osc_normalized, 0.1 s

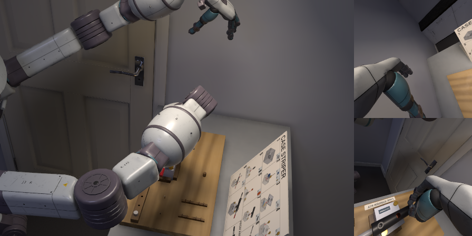R 787 22 164, -1 2 -100, -31 95 2, 5, tips 20 45 153, 34 69 155, 9 71 154. L 939 194 478, -16 34 -93, -99 -4 15, 119, tips 21 14 152, 30 -130 154, 6 -130 154. Base. Camera 548 -1090 1157, 17 76 -63, 98 -17 6

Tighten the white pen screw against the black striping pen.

[-0.004, 0.000, 0.000, 0.007, 0.004, -0.259, 1.00, 0.000, 0.000, 0.000, 0.001, -0.008, -0.002, 0.000, 0.000, 0.000, 0.000, 0.000, 0.000, 0.000, 0.000, 0.000, -1.00, 0.000, 0.000, 0.000, 0.000, 0.000, 0.000, 0.000, 0.000, 0.000, 0.000, 0.000, 0.000]
